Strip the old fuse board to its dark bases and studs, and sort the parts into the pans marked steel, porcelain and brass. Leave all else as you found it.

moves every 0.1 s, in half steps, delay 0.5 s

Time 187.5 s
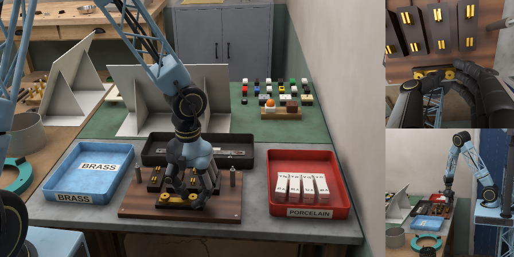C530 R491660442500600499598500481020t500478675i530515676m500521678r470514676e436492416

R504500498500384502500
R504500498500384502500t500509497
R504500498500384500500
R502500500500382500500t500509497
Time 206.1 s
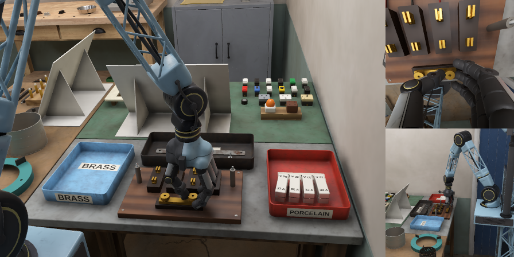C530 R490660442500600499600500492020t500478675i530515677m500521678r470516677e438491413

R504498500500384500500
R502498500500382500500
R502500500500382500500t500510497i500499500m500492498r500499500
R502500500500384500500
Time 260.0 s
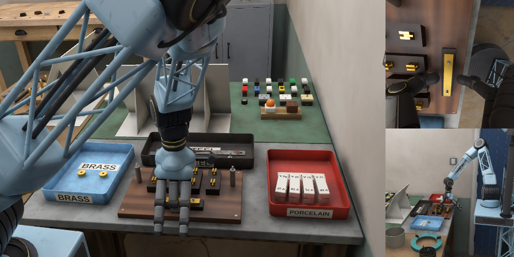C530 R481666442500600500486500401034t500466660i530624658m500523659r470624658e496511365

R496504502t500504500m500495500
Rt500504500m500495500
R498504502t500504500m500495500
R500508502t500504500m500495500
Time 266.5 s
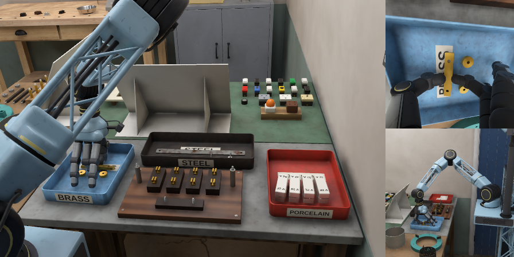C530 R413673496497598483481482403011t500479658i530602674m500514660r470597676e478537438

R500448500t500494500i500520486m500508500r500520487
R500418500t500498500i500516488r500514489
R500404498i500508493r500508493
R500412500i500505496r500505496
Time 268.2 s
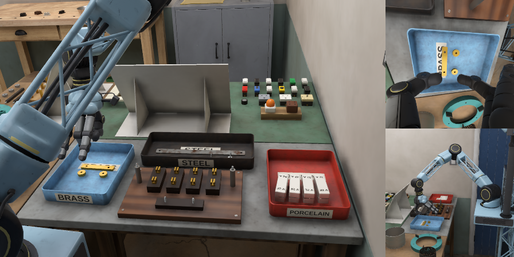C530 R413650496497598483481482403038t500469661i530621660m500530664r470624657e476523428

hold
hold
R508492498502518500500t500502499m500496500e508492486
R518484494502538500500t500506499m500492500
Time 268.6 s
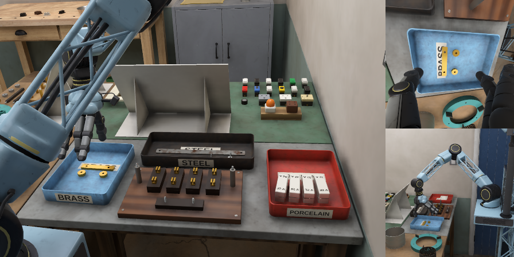C530 R413650496497598483481482403146t500414678i530621660m500583680r470624657e476523428

R530482487504562500500t500509500m500489500
R538488483504580498500t500510500m500489500
R542494481504590498500t500510500m500490500
R544494481504594498500t500508500m500490500
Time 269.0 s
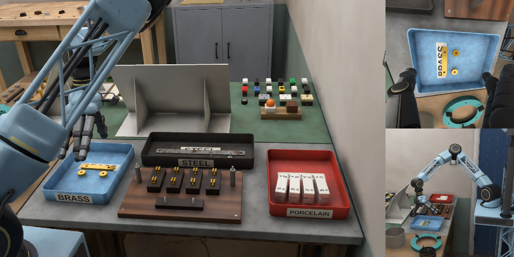C530 R413649496497598483478483404152t500409676i530621660m500589678r470624657e476523428

R542496481504594496500t500507500m500489500
R542496481502594496500t500506500m500488500
R542498483502592496500t500507499m500488500
R544500483500592494500t500507499m500488500e453454471
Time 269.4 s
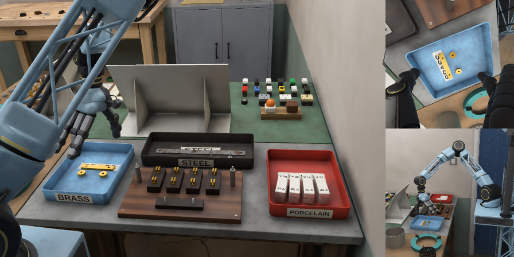C530 R419647494491599488438486423135t500419676i530621660m500577678r470625657e476516420

R542500481498594494500t500508499m500489500
R540498483498594494500t500508500m500489500
R542498483498594494500t500509500m500488500
R542498481498592494500t500510500m500488500
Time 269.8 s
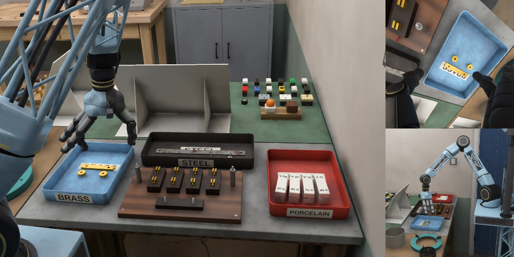C530 R429646490489599499402489486111t500428676i530621660m500562678r470625657e467502409

R542500483496592496500t500510500m500488500
R542500483496594496500t500510500m500488500
R542500483496594496500t500509500m500488500
R542498483494592496500t500510500m500488500
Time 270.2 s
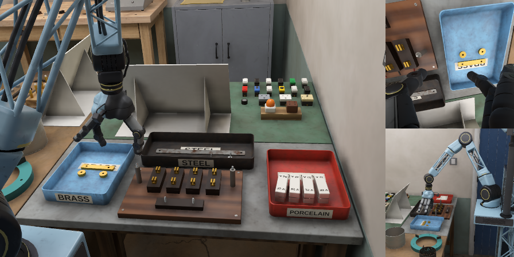C530 R437646487494600503414493551090t500436676i530621660m500549678r470625657e456494405

R548498481494584498500t500511500m500489500e484496502
R556504481496572500500t500512500m500495500
R569522473498544500500t500512500m500496500
R573540471t500512500m500498500
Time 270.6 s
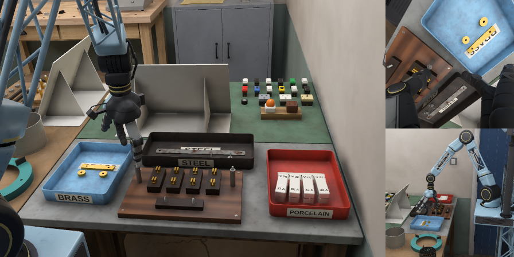C530 R446646484499600503464497593065t500447676i530621660m500535678r470625657e447490405

R552556481t500512500
R522556492500500498500
R500544500t500506498i500502498m500489496r500498502
R498526500t500501500i500504497m500499500r500500499
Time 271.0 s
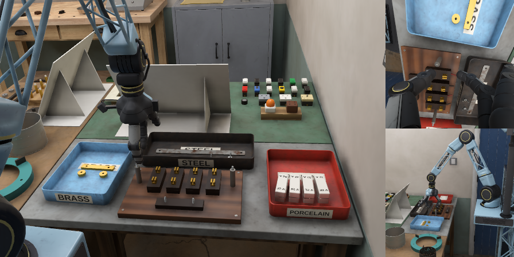C530 R458647479500600500514500599044t500459676i530621660m500526678r470625657e446490405

R500512498t500503500m500501500
Rt500505499i500503497m500496499r500499500
Rt500515495i500498502m500480492r500499501
Rt500501501i500501499m500502501r500505496
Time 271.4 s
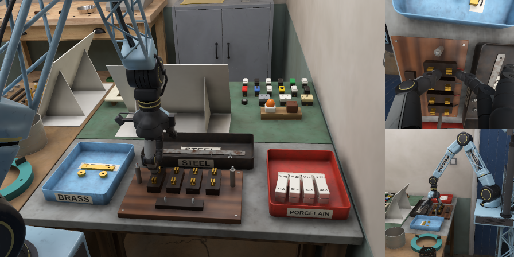C530 R464658477500600500515500599030t500470676i530621660m500523678r470624657e452495410

Rt500499502m500508503r500503497
R502502502t500497502m500504503r500505495
R504506506t500504499i500499501m500491498r500501499
R504506506t500510496i500496504m500481493r500498502
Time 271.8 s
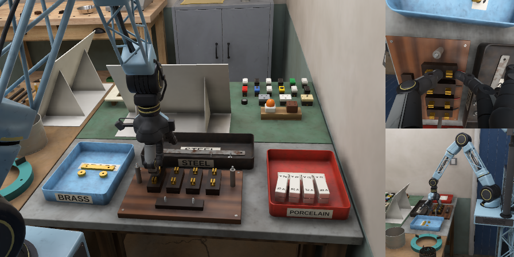C530 R464660477500600500514500599018t500475674i530623658m500516675r470619662e452495411

Rt500503500i500503497m500500501r500506495
R502504500t500499501m500503502
R500502496t500503500i500502498m500497500r500504496
R500502494t500507498i500493505m500487495r500496503
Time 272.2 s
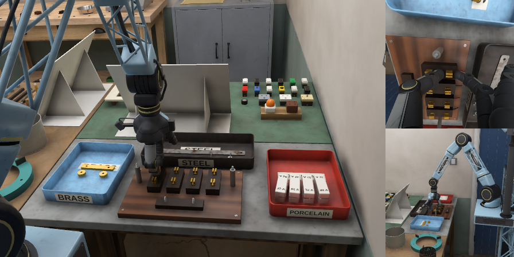C530 R464660477500600500514500599022t500474676i530622660m500520678r470619662e452495411

R500498494t500509497m500484493r500493506
R500494498i500492506r500492506
R500490498t500510497i500492505m500484493r500492506
R500486498i500492505r500492506
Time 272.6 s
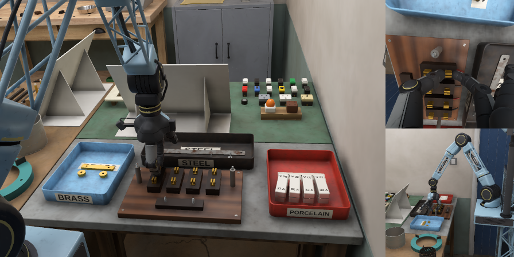C530 R465660477500600500514500599014t500477675i530623658m500515677r470623658e452496412

R500482498i500492505r500492505
R500474500i500492505r500492505
R500464502i500493504r500492505
R488450502i500493504r500492504
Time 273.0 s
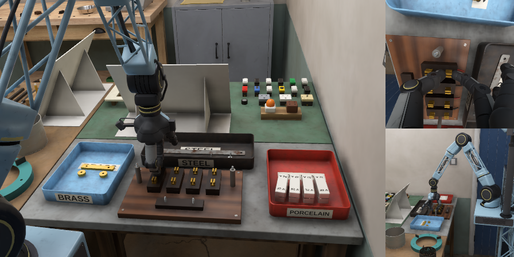C530 R465659477500600500514500599011t500479675i530614665m500513676r470614665e452495411

R466438499500502500500i500493504r500493504
R434444499500506500500
R398468498498508500500i500494503r500495502e450476485
R374490501498510502500
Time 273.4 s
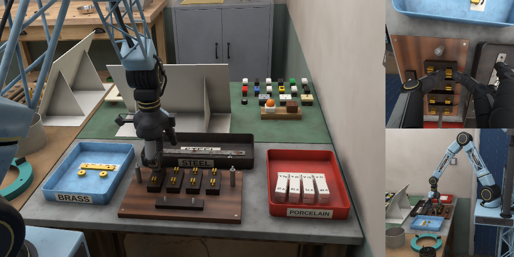C530 R465655476500600500514500599010t500479675i530605670m500513676r470606671e451494409

R368500499498510502500
R366500499500510502500
R366500499500510500500
R368500501500510500500
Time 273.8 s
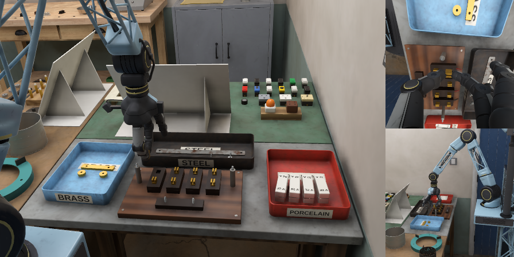C530 R452644476501600500518500598010t500479675i530598675m500513676r470598675e441487402

R368500499500510502500
R374510499500510502500
R384530498500510502500
R412548500
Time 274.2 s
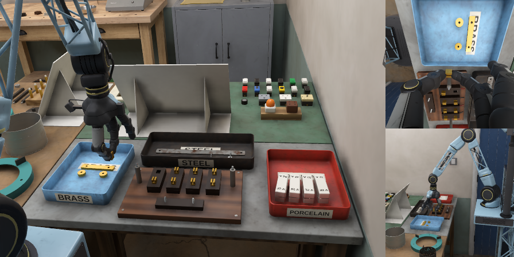C530 R425644476501600500525500597010t500479675i530595676m500513676r470595676e429484404

R452556501500504502500
R484544500
R498522498
hold
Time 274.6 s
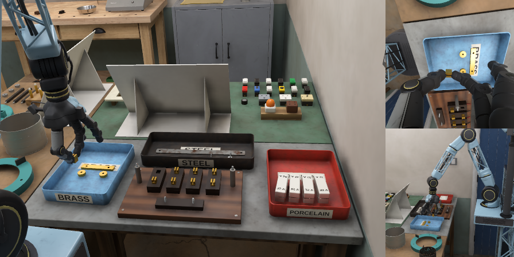C530 R400646476501600500532500595010t500479675i530595676m500513676r470595676e418485408

hold
hold
R500526500
R500548500500498500500
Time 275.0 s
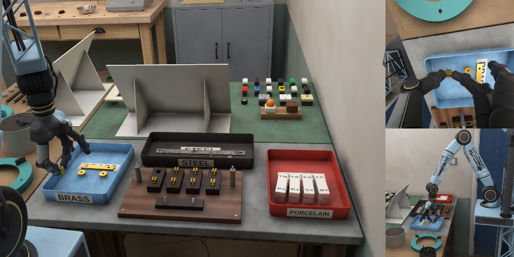C530 R393655476500600499534500594010t500479675i530595676m500513676r470595676e415489417

R500558502e501530548
R502546500e499526540
R502530498t500510496m500485494r500499500e497516526
R500518500e494508514
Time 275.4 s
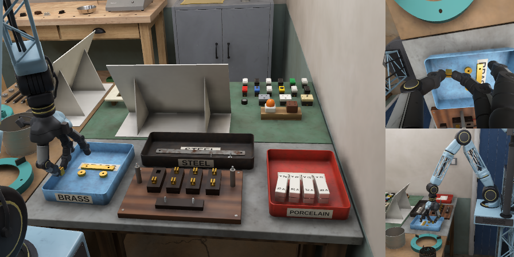C530 R394656475500600500534500594010t500479675i530595676m500513677r470595676e416489418

R500508500e496504506
Re498502502
hold
hold
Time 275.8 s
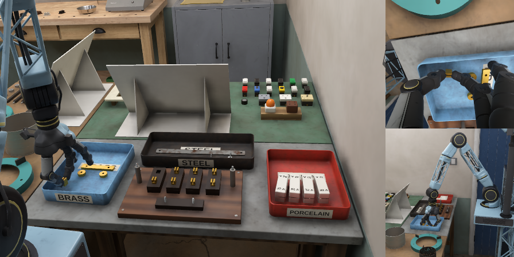C530 R394666475500600499533501594010t500479675i530595676m500513677r470595676e415495426

R500498500t500505498m500492497
Rt500499500m500499500
R500498500m500501500
Rt500499500
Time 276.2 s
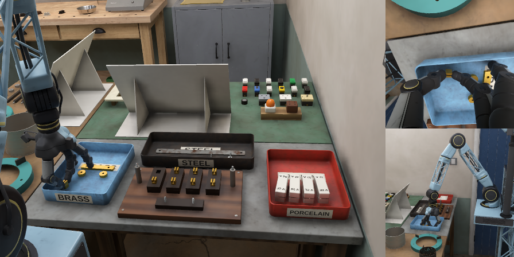C530 R394667475500600500533500594010t500480674i530595676m500514677r470594676e415495427

Rt500499500m500501500
R500494500t500499500i500502499m500501500r500502499
R502468500t500496500m500504500
R510436498t500496500
R538408493500498500500i500509496m500505500r500509496e512450414
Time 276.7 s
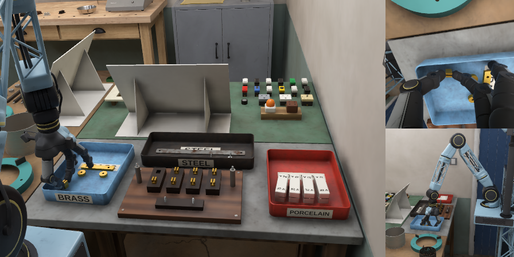C530 R394667475500600500533500594014t500478675i530595676m500515677r470594676e415495427

R568402487500494500500i500518490m500505500r500518490
R600428482500492500500t500500501i500520488r500518490
R624464480498490500500t500500501i500516489r500516489
R640490477498490500500i500512491m500502501r500512491
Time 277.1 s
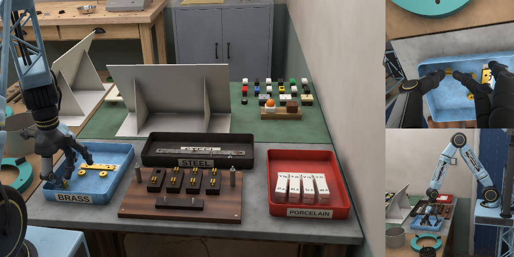C530 R394661475500600500533500594019t500476675i530596675m500518677r470596675e416492421

R644498477498488500500i500508493r500510492
R643498473498488500500i500506495
R644500475498490498500r500504497
R644506475500490498500
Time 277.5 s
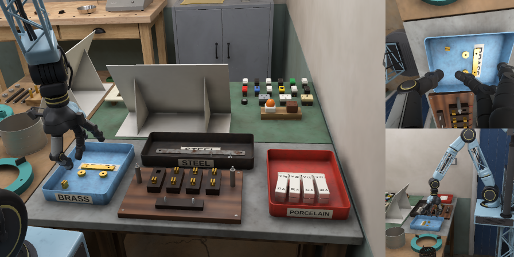C530 R412646472500600501528499596025t500474675i530616664m500523677r470614665e422484404

R638514477500490498500
R600542484500492498500
R556570491e557536539
R520566498500498498500e541532541
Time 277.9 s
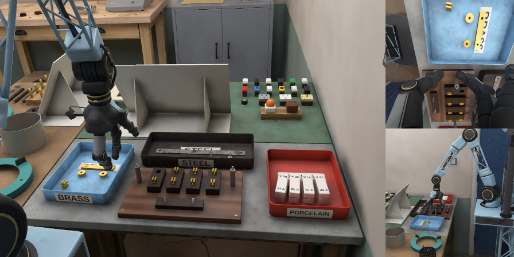C530 R441646468499600500520501598027t500474676i530624657m500524678r470624657e433484399

R506542500
R498516500
hold
hold
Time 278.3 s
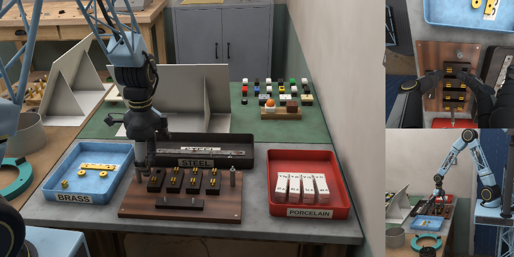C530 R461652464499600500515500599027t500474676i530625657m500524678r470625657e443486399

hold
hold
R498504504t500503500m500496500
R498508506t500506500m500494500
